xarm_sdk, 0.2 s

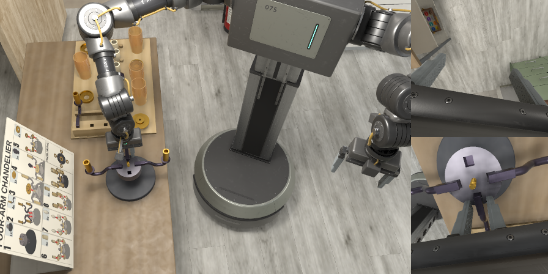R 511 -382 112, 1 1 -100, 53 -85 0, 26. L 506 291 444, 0 0 -100, 0 100 0, 110. Base. Camera 1109 33 1369, -52 -13 -85, -34 94 6
right.set_servo_cartesian([510.9, -382.4, 112.4, -179.8, -0.6, 31.9])
right.set_gripper_position(203)
left.set_servo_cartesian([505.9, 291.0, 444.3, -180.0, 0.0, -180.0])
left.set_gripper_position(850)
base.move(0.0, 0.0, 0.0)

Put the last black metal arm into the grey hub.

right.set_servo_cartesian([511.1, -382.5, 135.2, -179.9, -0.5, 31.9])
left.set_servo_cartesian([505.8, 291.1, 444.3, -180.0, -0.1, -180.0])
base.move(0.2, 0.0, 0.0)
